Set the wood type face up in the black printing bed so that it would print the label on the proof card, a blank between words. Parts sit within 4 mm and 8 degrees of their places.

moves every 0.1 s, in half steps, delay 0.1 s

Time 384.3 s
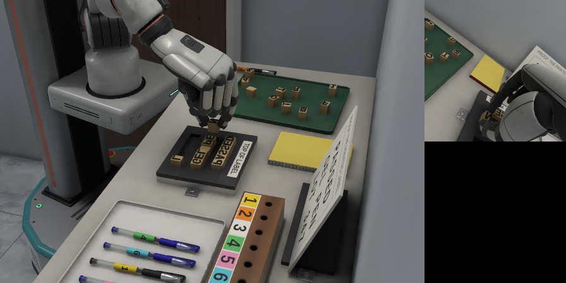C534 R493636469507600497594493466003t530547676i530584678m507557590r486554583l470554578e427544572

R500502502
hold
hold
R497500494498494500500
R495502489498488500500
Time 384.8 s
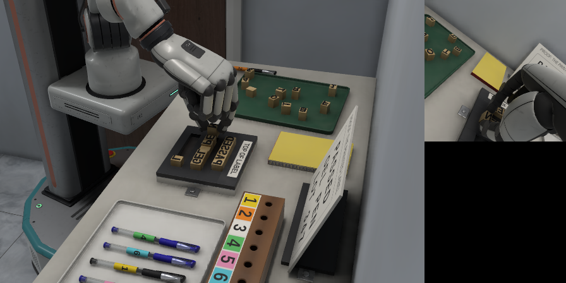C534 R493638469506600497594493467003t530547676i530584678m507557590r486554583l470554578e428544571

R497504492
R500504498500496500500
hold
R500502502
R498504502497500494500
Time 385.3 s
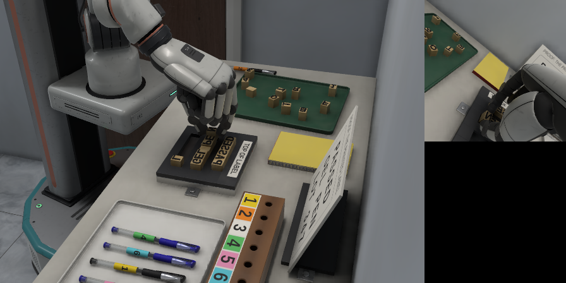C534 R493639467506600496596493472003t530547676i530584678m507557590r486554583l470554578e428545568

R496504504495500489500
R494500503
hold
R500500500
hold
